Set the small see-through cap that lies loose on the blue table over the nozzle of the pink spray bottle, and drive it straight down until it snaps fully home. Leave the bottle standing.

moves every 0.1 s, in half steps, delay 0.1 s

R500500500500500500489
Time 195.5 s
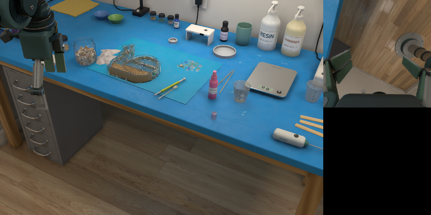C538 R421646460495600505501505400164e393462353

R510502503500498498500
R525504507501494496478
R548506514503490494500
R571508517503486492467
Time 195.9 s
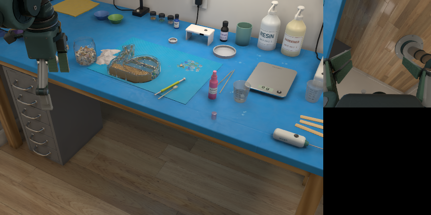C538 R425647461496600506504506400163e394462354

R592512522503484490500
R600514527505484489484
R605514528504484487500
R606514526504484485489
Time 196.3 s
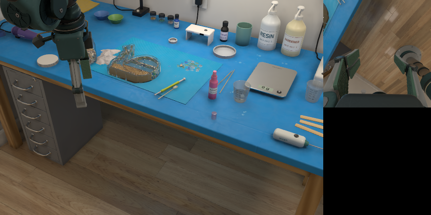C538 R445650466501600508517508402120e401465359

R606514526504484485500
R608514526504484487489
R607514528504484485500
R607514528504484485489
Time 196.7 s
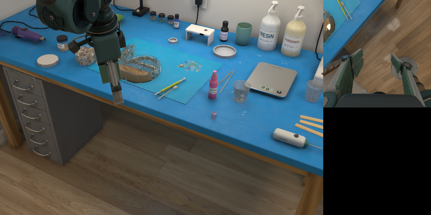C538 R469653472507599511530509405099e410469366

R607514528504484485500
R609514528504484485489
R607514528506484485500
R606514526506484485489
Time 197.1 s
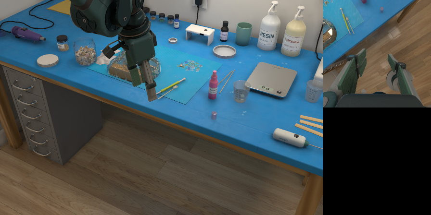C538 R492656478513598515543508410077e420475372

R605518528504484485500
R603524529504484487489
R601534529506484487500
R597542527506484485488
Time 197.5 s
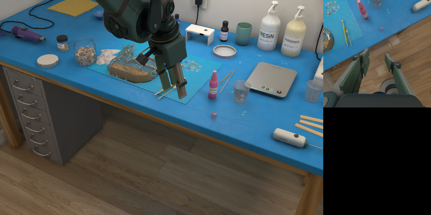C538 R515661484518596520555507417055e432482377

R589552528506484485500
R580560528504484487500
R564562524504484487500
R549558520504484487500
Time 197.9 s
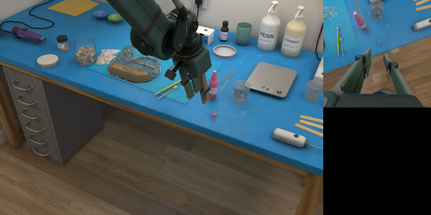C538 R534673490523594525565504424044e444494385

R534544514504484487500
R524534511505486489500
R513522506503490494500
R508516503501494496500
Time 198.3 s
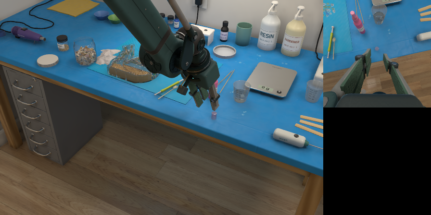C538 R541682492527591531574501433044e451502389

R506510503
R504504501
hold
R500502500
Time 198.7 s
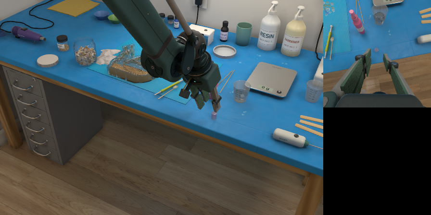C538 R543684493528591532575500434044e453504390

hold
hold
hold
R505508505
R510516515
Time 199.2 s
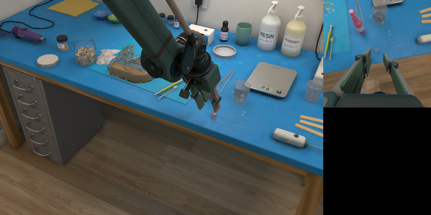C538 R543685493528591532575500434044e453504391

R515528524
R520536530
R520540530
R517540524
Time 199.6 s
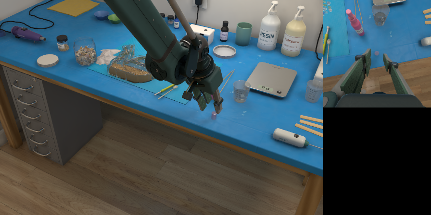C538 R546690498528591532575500434044e456510395

R512536515
R507530509
R505520505
R503512504
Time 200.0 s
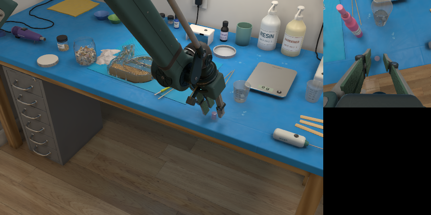C538 R549698501528591532575500434044e459518399

R502504502
hold
R500500500500500500460
R498500500500500500460
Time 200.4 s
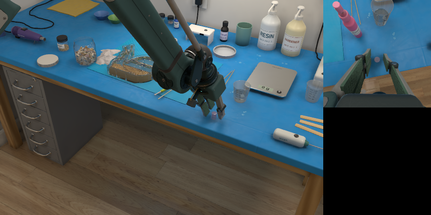C538 R549700502528591532575500434044e460519400

R500500500500500500460
hold
R500500500500500500467
hold
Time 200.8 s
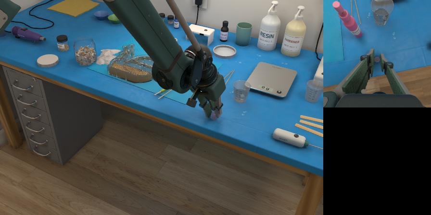C538 R549700502528591532575500434020e460519400

hold
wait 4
R500486500500498500500
R500468500
R500444498500498500500
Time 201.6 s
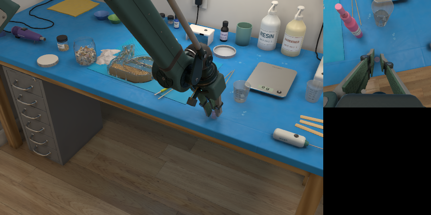C538 R549698502528591532575500434020e460519399

R500428500502496500500
R500414500
R501408504502496498500
R502406512
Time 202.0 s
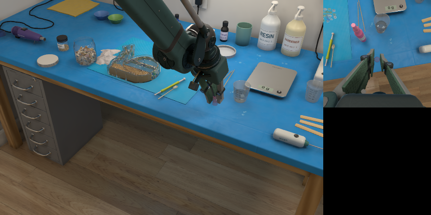C538 R549681502526591532577500436020e455509394

R504412528502498498500
R505426552502496498500
R506444574
R506468588504498497500
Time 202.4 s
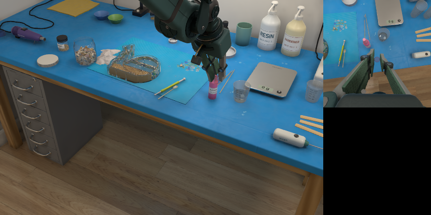C538 R550663510525591532579500438020e450501389

R506488592504498497500
R505504584
R503512570504498497500
R502518546
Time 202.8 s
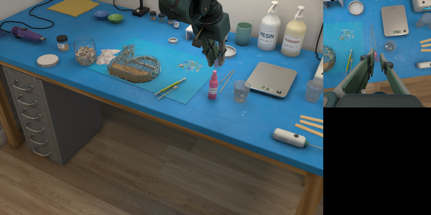C538 R551661529525591532579500439020e450508397

R502524528
R500522512
R501518504
R500512500
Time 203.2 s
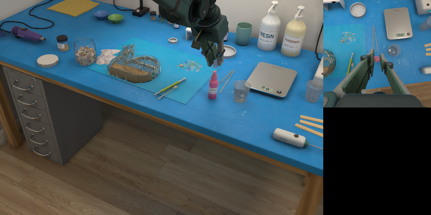C538 R551665534526590534580500439020e451513401

R500508500
R500504500
R500502500
hold
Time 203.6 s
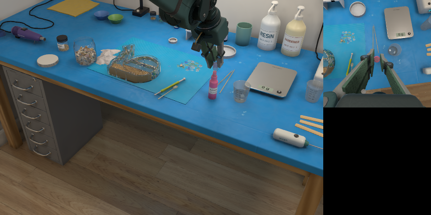C538 R551667534526590534580500439020e451514402

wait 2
R498508502
R498514502
R500520502
R500522500
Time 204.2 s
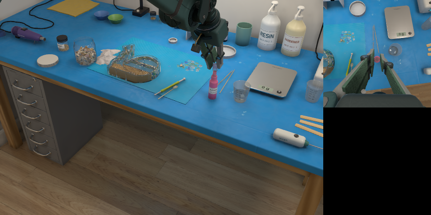C538 R551669534526590534580500439020e452516403

R500522500
R500520500
R500516500
R500512500
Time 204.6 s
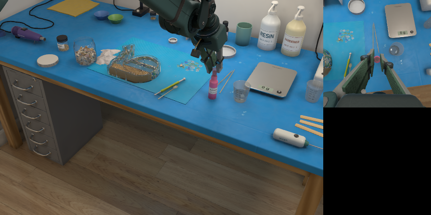C538 R551673534526590534580500439020e453518404

R500508498
R500510500
R500514500
R500514500
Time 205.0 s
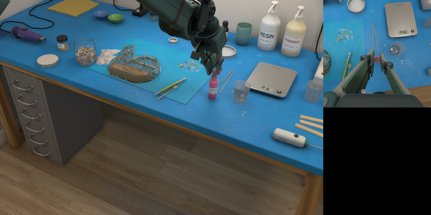C538 R551674534526590534580500439020e453518405

hold
hold
R500510502
R500506502500500502536
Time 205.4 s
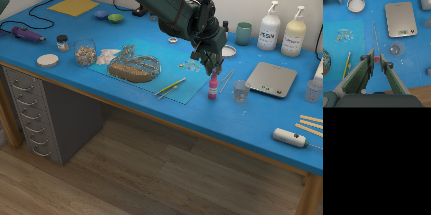C538 R551674534526590534580500439020e453518404

R500504502
hold
hold
hold
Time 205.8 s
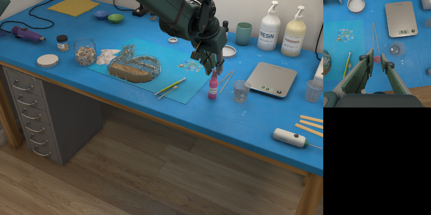C538 R551675534526590534580500439034e453518404

hold
R500498500
R500486500
R500470498
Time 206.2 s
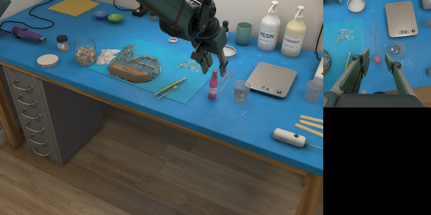C538 R551675534526590534580501439056e453519405

R495450493
R490436485
R478432473
R471436462
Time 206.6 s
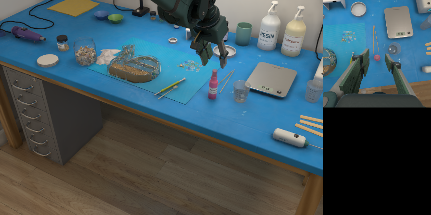C538 R549663532525590534580501439056e450512401

R473446463
R478458471
R485472480
R490482487
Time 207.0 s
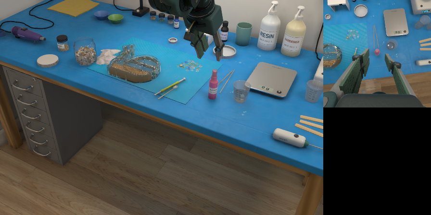C538 R544652524526590535580501439056e444500393

R497494494498500500500
hold
R500500500
hold
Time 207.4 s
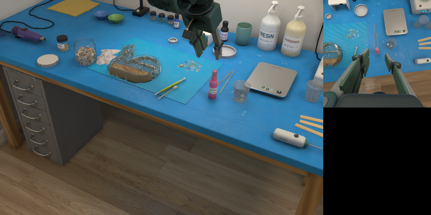C538 R543650523526590534580500439056e443498391

hold
hold
hold
hold
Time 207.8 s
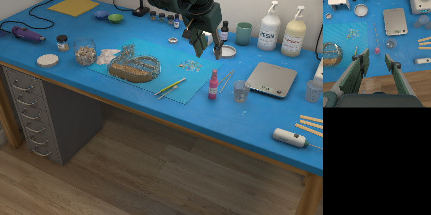C538 R543650523526590534580500439056e443498391

hold
hold
hold
hold
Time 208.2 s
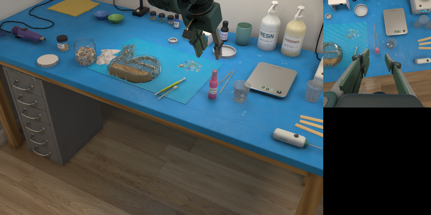C538 R543650523526590534580500439056e443498391

done
